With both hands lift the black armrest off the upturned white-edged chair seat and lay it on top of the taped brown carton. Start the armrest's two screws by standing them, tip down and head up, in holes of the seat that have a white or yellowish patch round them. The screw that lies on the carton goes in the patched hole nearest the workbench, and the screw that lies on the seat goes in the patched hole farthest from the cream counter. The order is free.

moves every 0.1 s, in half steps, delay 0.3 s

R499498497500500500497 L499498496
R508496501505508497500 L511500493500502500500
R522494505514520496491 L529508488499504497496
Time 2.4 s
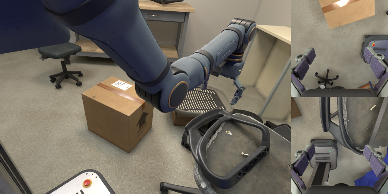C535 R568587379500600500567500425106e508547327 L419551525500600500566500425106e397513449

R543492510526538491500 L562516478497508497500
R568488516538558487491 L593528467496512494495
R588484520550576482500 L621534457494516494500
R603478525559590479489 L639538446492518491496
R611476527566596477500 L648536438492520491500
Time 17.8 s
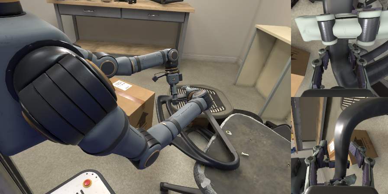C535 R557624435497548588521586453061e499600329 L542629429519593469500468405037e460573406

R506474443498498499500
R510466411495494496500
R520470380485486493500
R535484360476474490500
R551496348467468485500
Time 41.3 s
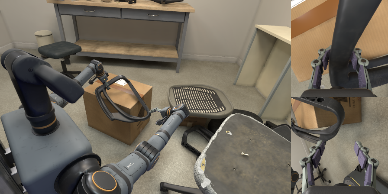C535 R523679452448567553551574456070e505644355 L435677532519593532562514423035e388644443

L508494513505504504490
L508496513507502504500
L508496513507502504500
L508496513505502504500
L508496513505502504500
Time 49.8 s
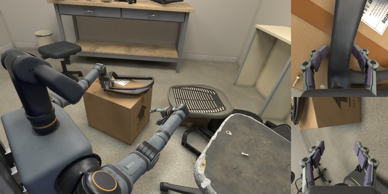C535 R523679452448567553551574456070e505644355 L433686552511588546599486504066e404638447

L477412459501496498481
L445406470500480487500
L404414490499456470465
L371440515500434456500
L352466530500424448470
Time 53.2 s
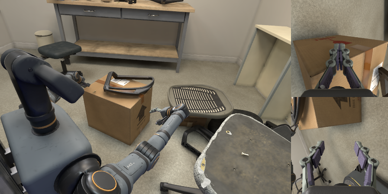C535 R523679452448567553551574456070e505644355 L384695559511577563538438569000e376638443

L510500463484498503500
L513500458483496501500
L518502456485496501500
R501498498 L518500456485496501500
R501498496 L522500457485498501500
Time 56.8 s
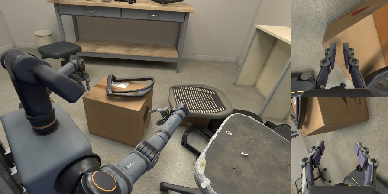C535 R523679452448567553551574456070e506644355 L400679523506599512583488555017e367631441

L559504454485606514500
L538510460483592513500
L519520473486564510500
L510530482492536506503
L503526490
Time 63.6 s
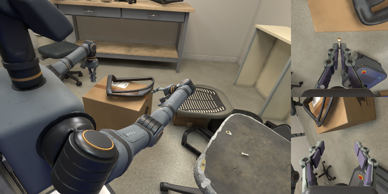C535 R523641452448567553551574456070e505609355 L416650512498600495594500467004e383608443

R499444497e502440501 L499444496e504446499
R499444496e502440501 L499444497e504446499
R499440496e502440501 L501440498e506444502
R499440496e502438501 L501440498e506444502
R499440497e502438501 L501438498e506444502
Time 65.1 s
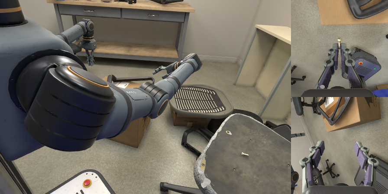C535 R523611452448567553551574456070e505576355 L416619512498600495594500467004e382576442

R499496497
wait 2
R505498491507492492497 L516498488504508495500
R514502483514484482491 L536500478507516490500
R526508471525472468500 L565502460514530482500
R536512461536462455486 L592504443517542474500
R545516451546450443500 L617506430521554469500
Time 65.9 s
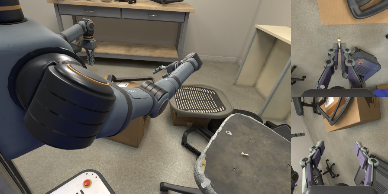C535 R523611452448567553553574458070e505577355 L417619512499600496594499465004e381576441

R553518448552444437491 L633506421522562463500
R556520444554440431500 L643506416524566459500
R558522443554438429490 L646506412524568457500
R556522442557436428500 L646506412524568457500
R558520443557436428490 L646506412526568458500
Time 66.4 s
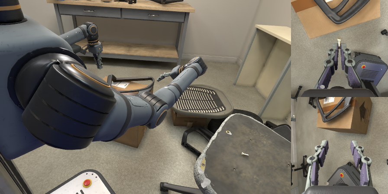C535 R530614445454568557579560492049e505584350 L434621503514599506580492441004e375578437

R558520443557436428500 L646506412526568458500
R556520444557438428492 L648506413528568459500
R551518447553442433500 L648506413528568459500
R544516453546450441497 L648504413528568459500
R535512463536462455500 L646504412528568459500
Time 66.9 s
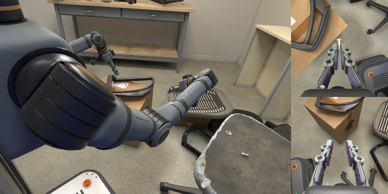C535 R542618434461566565589510544031e507592340 L463623486544589508541488410004e376588431

R525506474526472466500 L646504412528568459500
R516504484 L646504412528568459500
R507500492507492490500 L644504412528568459500
R502500494 L645504410528568459500
L645504410528568459500
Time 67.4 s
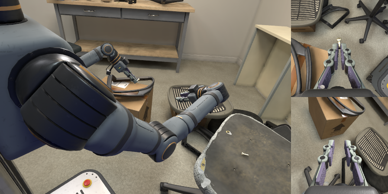C535 R550621426463560571565462566023e511595331 L492625469568573497494501400004e393602420

R499498497 L643504409527568460500
L640506411527564460500
L627512419523552467500
L611518430516538476500
L585520445511522487500
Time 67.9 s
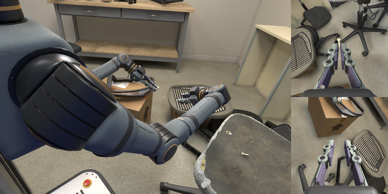C535 R551622425463559572561457567023e511596330 L523627451579553471451528418004e422604411

L559518460
L535512476
hold
hold
hold
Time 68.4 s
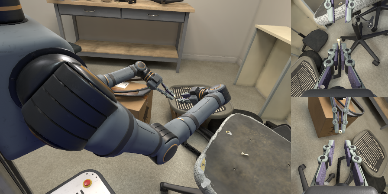C535 R551622425463559572561458567023e511596330 L541630440578546458439542432004e435599410

hold
R496506507
R493514517501498503500
R490520526
R487522527
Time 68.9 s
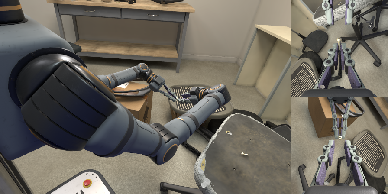C535 R551622425463559572561458567023e511595330 L543631439578546458439542433004e437598409

R488520525
R487516521
R491510514
hold
hold
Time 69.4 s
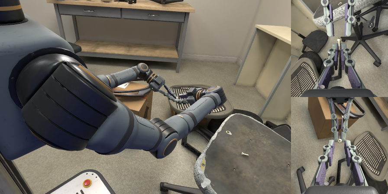C535 R549627430461558572561458567023e511593334 L543631439578546458439542433004e437598409

R498498499501500498476
hold
hold
R498496499500500500500
hold
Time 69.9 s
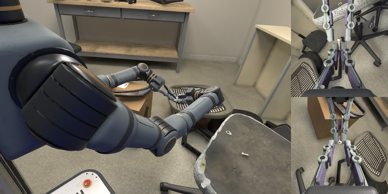C535 R549627431462558572561458567022e511593335 L543631439578546458439542433004e437598409

hold
L499498497
hold
hold
L499498497500502500514
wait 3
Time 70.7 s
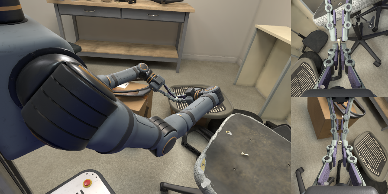C535 R549627431462558572561458567010e511593335 L543631439578546458439542433004e437598409

R499498497
hold
L491492503
L475484511
R503492490 L455472521
R511482478 L437462532
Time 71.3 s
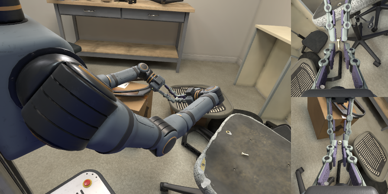C535 R549627431462558572561458567010e511593335 L543631439578546458439542433020e437598409

R524476464498514506500 L432458535
R540478454494538513500 L440464531
R556484449491566522500 L456472519
R568490446488588530500
R577496445488602536500
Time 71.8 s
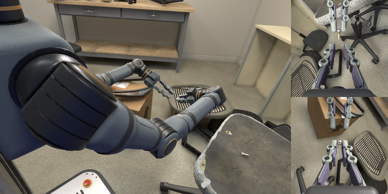C535 R551625428464558573564459565010e511596331 L534626444578546458439542433020e429601412

R579498443488608538500 L496496501
R584498443488612538500
R584498441485612539500
R584498441485614539500
R583500438486614537500
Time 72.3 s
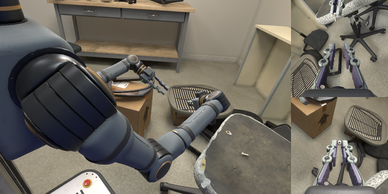C535 R565624417499561579597481516010e505604319 L530623446578546458439542433020e427601413

R583500438484616537500
R583498438484616537500
R582498436483616539500
R580498435483616539500
R574500440482612536500
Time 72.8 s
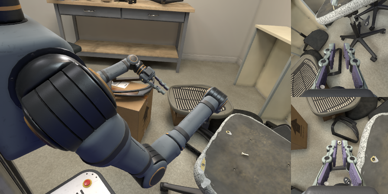C535 R580624407532572561587503451010e503605320 L530623446578546458439542433020e427601413

R566502446482610536500
R553512454484592531500
R539526464489568522500
R523538474494540513500
R509544486496520505500
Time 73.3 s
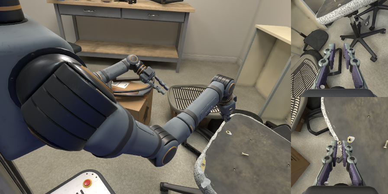C535 R597625394542589518519511402010e515591333 L530623446578546458439542433020e427601413

R500536494
R496524499
hold
hold
hold
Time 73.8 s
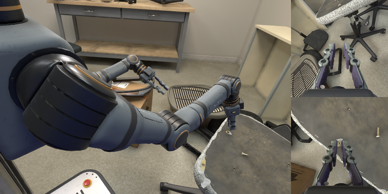C535 R601633390538592504494507400010e518587335 L530623446578546458439542433020e427601413

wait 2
R499500502
R499502502
R499504504
R497504501
R497506501
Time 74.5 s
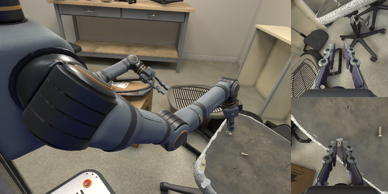C535 R601634391538593504494507400010e518587335 L530623446578546458439542433020e427601413

R498506499
R498506499
hold
R499500497
R499500497
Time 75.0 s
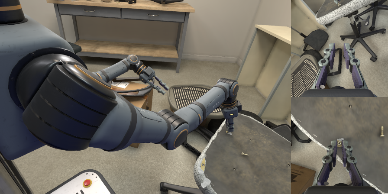C535 R601636391538593504494507400010e518587336 L530623446578546458439542433020e427601413

R499502496
R499504497
R499506497
R499508497
hold
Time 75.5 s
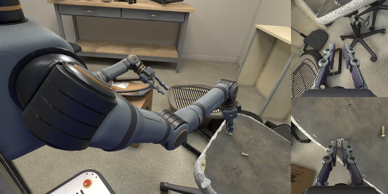C535 R601636391538593504494507400010e518587335 L530623446578546458439542433020e427601413

R499498497500500500500
hold
hold
hold
hold
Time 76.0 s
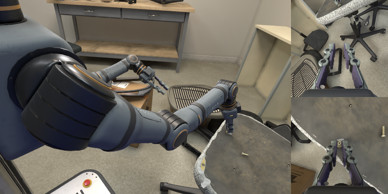C535 R601637391538592504494507400010e518587335 L530623446578546458439542433020e427601413

hold
R499498497500500500515
hold
hold
hold
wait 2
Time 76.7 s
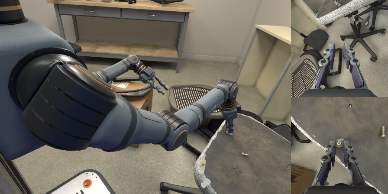C535 R601637391538592504494507400019e518587335 L530623446578546458439542433020e427601413

R498488499
R497468497
R496450492498498499500
R496440486496492501500
R498446480484476499500
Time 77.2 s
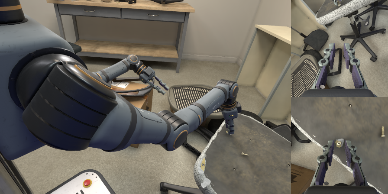C535 R601635391538592504494507400025e518587335 L530623446578546458439542433020e427601413

R502464475468450500500
R503482472452428499500
R505494466442412498500
R506500462437404499500
R507502458435400498500
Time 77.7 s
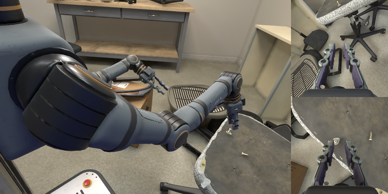C535 R601627387538592500516493402025e518587335 L529623446578546458439542433020e427601413

R507504458434398498500
R507504458434398498500
R507504458433398499500
R507504458433398499500
R509504459434398498500
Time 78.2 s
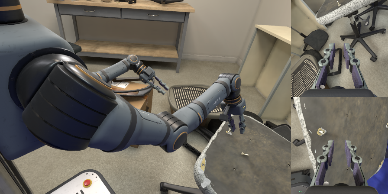C535 R603627380543589488567460438025e517588334 L530623446578546458439542433020e427601413

R509504459434398498500
R509504459434398498500
R509504459432398497500
R508506461432398497500
R507506465434398498500
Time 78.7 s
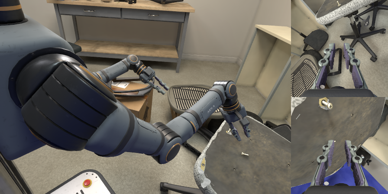C535 R605629373555582484584448517025e513594330 L530623446578546458439542433020e427601413

R506506468434400498500
R505508472435402498500
R502516475444416497500
R500530475461438498500
R498542480475462498500
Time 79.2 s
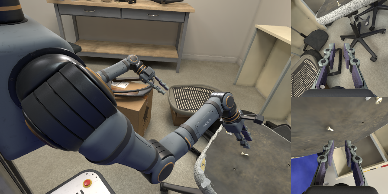C535 R606630366565575490545471584025e508602321 L530623446578546458439542433020e427601413

R495548488
R496540494
R496526499
hold
hold
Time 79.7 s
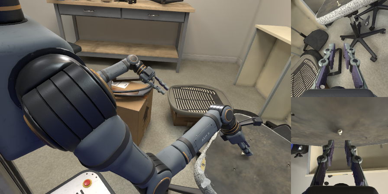C535 R607637362569573497513493599025e506606312 L530623446578546458439542433020e427601413

hold
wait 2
R497502501500496500500
R496506501500492500500
R496510501
R496510501
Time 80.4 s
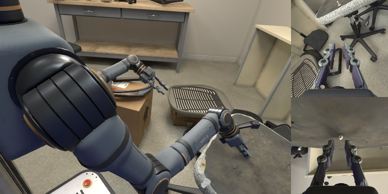C535 R606640362569573497512493599025e505606312 L530623446578546458439542433020e427601413

R497512501
R497512501
R497512501
R496510501
R498498499
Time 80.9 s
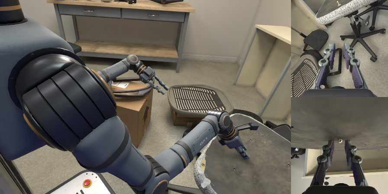C535 R606642362569573499509493599025e504607311 L530623446578546458439542433020e427601413

hold
hold
hold
hold
hold
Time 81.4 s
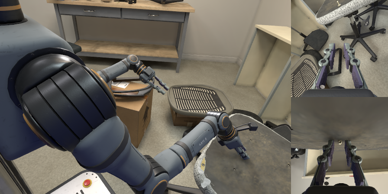C535 R606643362569573499509493599025e504607311 L530623446578546458439542433020e427601413

R498498499502500501475
hold
hold
hold
hold
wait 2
